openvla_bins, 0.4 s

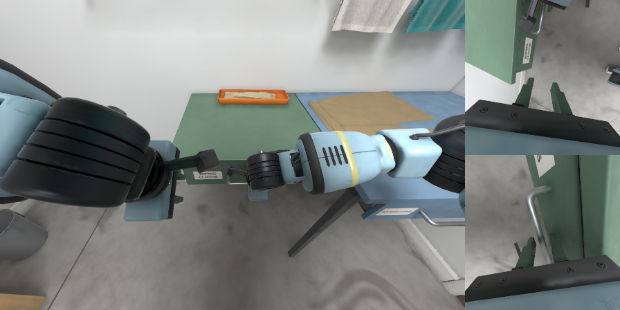R 68 96 524, 0 29 96, 1 -96 29, 29. L -115 69 325, 1 32 95, 0 95 -32, 35. Base. Head 0 45. Camera 1157, 0 -71 -71

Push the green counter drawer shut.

129 120 106 128 129 127 74 128 128 128 128 128 128 81 128 128 128 128 128
